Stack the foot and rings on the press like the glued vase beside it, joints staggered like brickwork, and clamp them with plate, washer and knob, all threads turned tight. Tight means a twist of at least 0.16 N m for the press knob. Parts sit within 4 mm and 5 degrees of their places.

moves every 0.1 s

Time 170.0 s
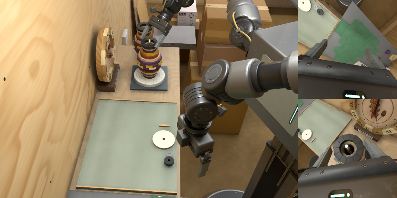C545 R502713560447570451432500573095e580619565 L531677366500600500537500407110e582574339

R507484507
R513471512
R518461516
R521457517
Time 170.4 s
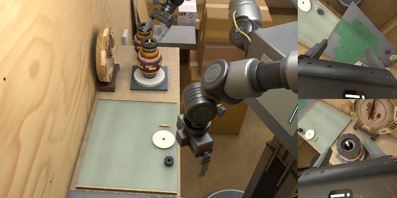C545 R507703565447570451432500573095e585612563 L531677366500600500537500407110e582574339

R520460513500499500513
R516473501
R512490488500499500500e513487493
R507508471500498500500e506493496
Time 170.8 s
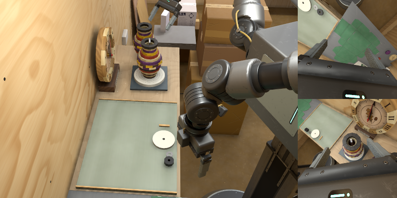C545 R514691566448570451431500573108e593604560 L531677366500600500537500407110e582574339

R504520460
R503526454500498500500
R503528451500498500500
R503528451500497499500
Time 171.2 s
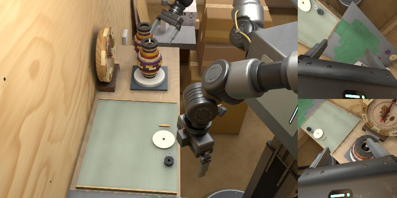C545 R515701548449570450429500571108e591604559 L531677366500600500537500407110e583574339

R503528451
R503528452500498500500
R504528452500498500500
R504528451500497500500
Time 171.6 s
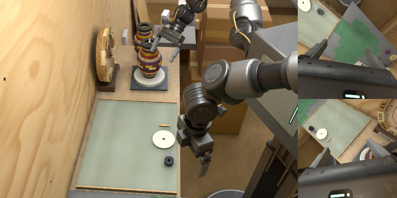C545 R516713528451570448427500569108e584609562 L531677366500600500537500407110e583574339

R504528451
R503527452500498500500
R503527452500498500500
R503528452500497499500
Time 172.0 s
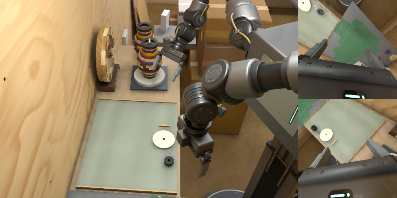C545 R518725507453570447425500566108e575621565 L531677366500600500537500407110e583574339

R503528451500497499500
R503527452500498500500
R503528451500498500500
R504528452500498500500
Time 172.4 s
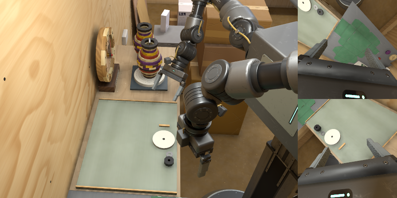C545 R519736487455570445423500563108e562640566 L531677366500600500537500407110e583574339

R503527451500498500500
R503527451500498500500
R503528452500498500500
R503529455500498500500
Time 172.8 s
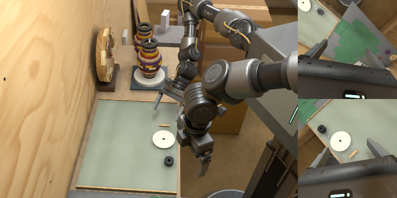C545 R520748467457570444421500561108e549664560 L531677366500600500537500407110e583574339

R502529460501498500500
R500525472
R499521484500499500500
R499514493e494511492
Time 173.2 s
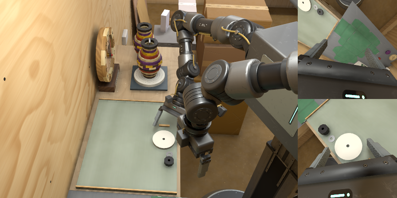C545 R520759454458571443420500559108e543680551 L531677366500600500537500407110e583574339

R500507497
R499502499
hold
R500500500
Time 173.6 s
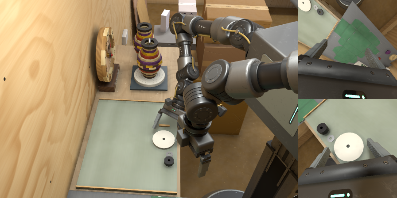C545 R520761454458571443419500559108e542681550 L531677366500600500537500407110e583574339

hold
R500501499
R498505497
R497509494
R496513494
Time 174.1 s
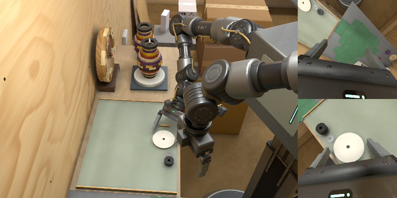C545 R519763452458571443419500559108e541683549 L531677366500600500537500407110e583574339

R497514495
R498511497
R499506498
hold
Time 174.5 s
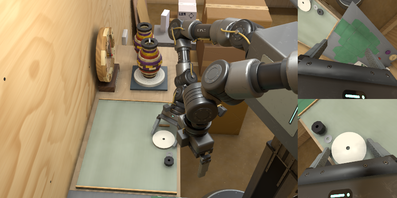C545 R518768451458571443419500559108e540687547 L531677366500600500537500407110e583574339

hold
R501500500500500500473
hold
R500500500
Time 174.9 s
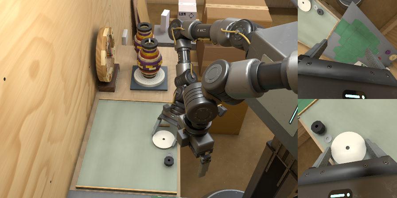C545 R518768451458571443419500559093e541687547 L531677366500600500537500407110e583574339

hold
hold
hold
R500492500
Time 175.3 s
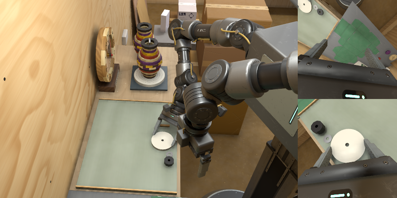C545 R518768451458571443419500559092e540687547 L531677366500600500537500407110e583574339

R500482502
R499470513
R497463524500501500500
R496463536
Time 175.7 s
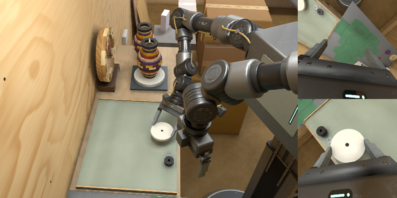C545 R517755458458571444420500560092e542677552 L531677366500600500537500407110e583574339

R495466544500501500500
R495469548500501500500
R494469548500502500500
R493470547
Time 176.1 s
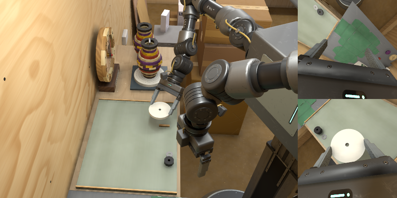C545 R515742478457571445421500562092e553654563 L531677366500600500537500407110e583574339

R494470546500501500500
R494469547500501500500e536452509
R494469547
R494469548500501500500
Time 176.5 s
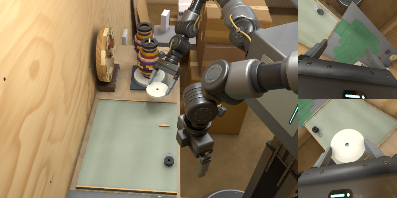C545 R512729497456571445422500562092e568634566 L531677366500600500537500407110e583574339

R494471547500502500500
R493470547
R494470546
R494469547500501501500
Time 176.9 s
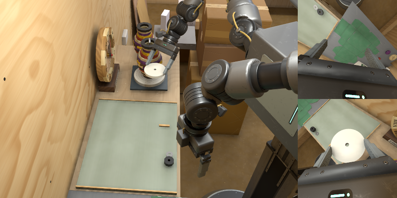C545 R510717517455571446423500564092e579619565 L531677366500600500537500407110e583574339

R494470547500502500500
R493470548500502500500
R494472549
R494477550500501501500
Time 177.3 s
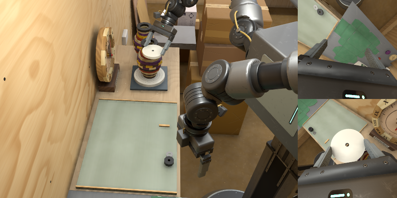C545 R507705537454571446424500565092e586611563 L531677366500600500537500407110e583574339

R493481552
R493488552500501500500
R493495550
R495503537
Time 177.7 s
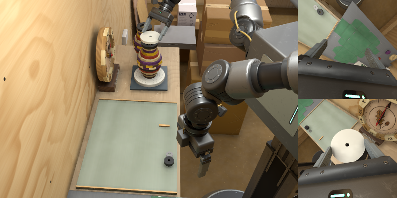C545 R505701558454571447425500566092e586612563 L531677366500600500537500407110e583574339

R496508524
R498508511
R500506503
hold
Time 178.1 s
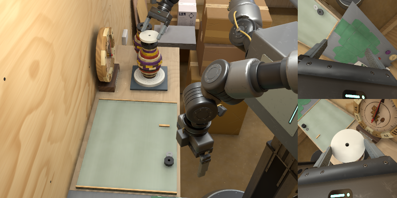C545 R504704563453571447425500566092e584616565 L531677366500600500537500407110e583574339

hold
hold
hold
hold
R500501499
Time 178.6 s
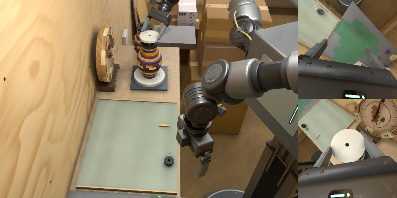C545 R504704563453571447425500566092e584616565 L531677366500600500537500407110e583574339

R500503498
R500504498
R500504499
R500505500
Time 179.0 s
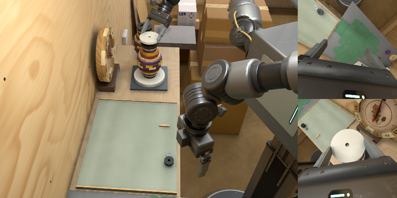C545 R504705562453571447425500566092e583617565 L531677366500600500537500407110e583574339

R500505500
R500505500
R500505499
R501505499
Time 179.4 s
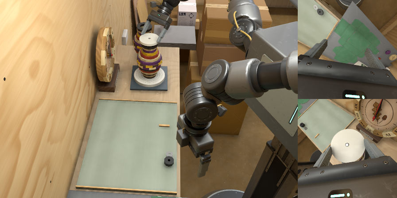C545 R504708562453571447425500566092e582618565 L531677366500600500537500407110e583574339

R501505499
R500505500
R500504500500500500516
hold
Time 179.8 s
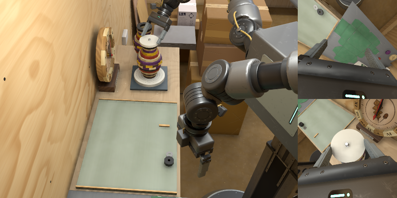C545 R504710562453571447425500566092e582620566 L531677366500600500537500407110e583574339

hold
hold
hold
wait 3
R503493503
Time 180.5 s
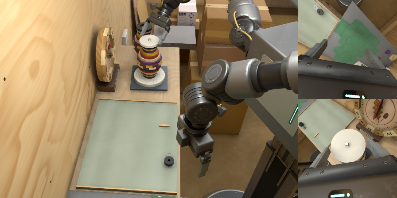C545 R504710562453571447425500566108e582620566 L531677366500600500537500407110e583574339

R507484507
R512472511
R515466512e520484495
R511475508e521495499
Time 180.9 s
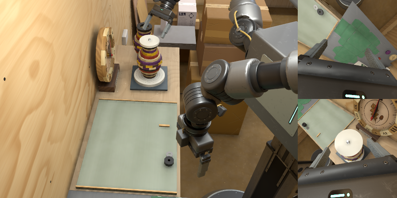C545 R508700566453571447425500566108e587614564 L531677366500600500537500407110e583574339

R504490503e517509504
Re513516506
Re511518506
Re510520506
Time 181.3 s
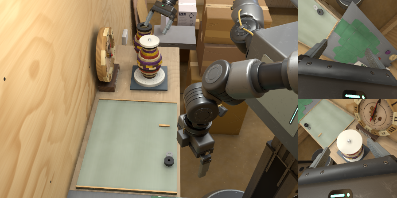C545 R509698567453571447425500566108e594619566 L531677366500600500537500407110e583574339

Re510521506
Re506520505
Re505521505
Re504523505
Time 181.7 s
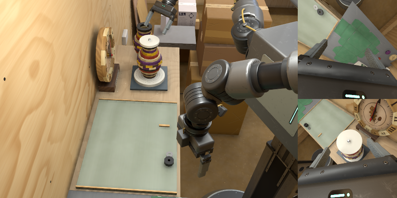C545 R509698567453571447425500566108e597628568 L531677366500600500537500407110e582574339

R500500500500500500460e502523504
R502500494501500499460e504517502
R506499484503499497460e509508501
R509504470505499496460
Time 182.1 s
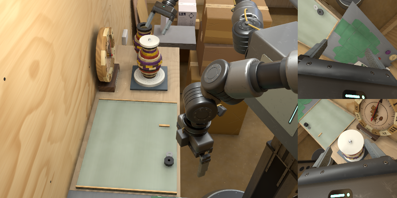C545 R510698565454572448425500566088e599635569 L531677367500600500537500407110e583574339

R508513457506499495460
R507520449507499494465
R506523447507499494500
R505524448506499495500e496510502
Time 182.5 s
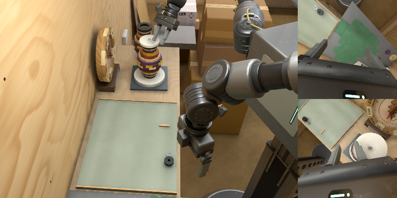C545 R513705545461580455424499565039e602637569 L531677366500600500537500407110e582574339

R505524448506499495500
R505523448506499494500
R506523447507499494500
R506523446507499495500
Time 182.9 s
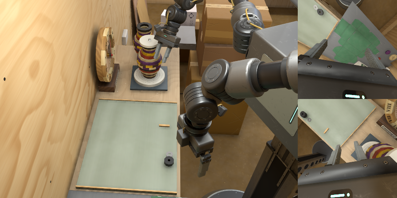C545 R515715523468587463423499564039e594640570 L531677366500600500537500407110e582574339

R506523447507499495500e453510499
R505523448506499494500
R505523449506499494500
R506523448506499494500
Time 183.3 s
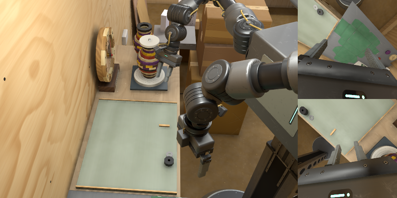C545 R517725501476592471422499563039e570644568 L531677366500600500537500407110e583574339

R506522448507499495500
R505518456505499496500
R503511471502499497500e457511479
R502506487501500498500e477499488
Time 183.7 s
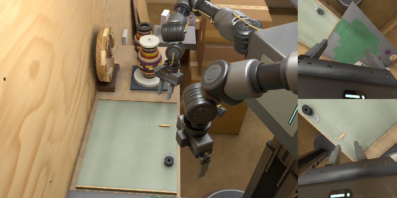C545 R519733484482596477421500562039e544652558 L531677366500600500537500407110e582574339

R501502495501500499500e483491490
R502503495501500499500e481484488
R501503493502500499500e481484486
R500502492e482485487 Le500499501
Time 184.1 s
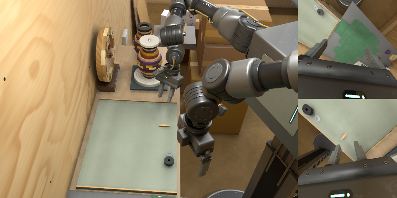C545 R519734481483596479421499562039e536647553 L531677367500600500537500407110e582573339

R501504491501500499500
R501504492501500499500
R503503492501499499500
R502503493501500499500
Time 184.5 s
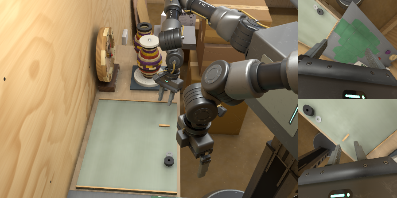C545 R520735478484597480421499562039e529644548 L531677366500600500537500407110e583573339

R501503492501500499500
R501506486502500499500
R503513470504499497500e457505453
R504519454506499495500e441512426
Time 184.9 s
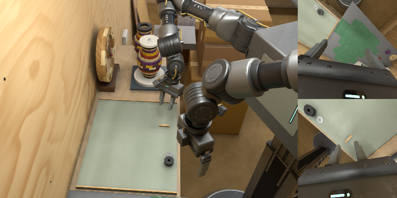C545 R520738471486598484421499561039e518644537 L531677367500600500537500407110e582573339

R506523446507499494500e443514411
R506523446507499495500e455510408
R507522446507499495500
R507524450506499495500
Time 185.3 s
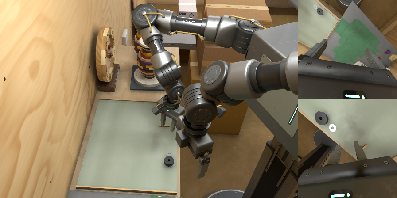C545 R522748449494600494420499560039e499649499 L531678366500600500537500407110e583574339

R506529457505499495500
R505534467504499496500
R502532481
R500525491501500499500
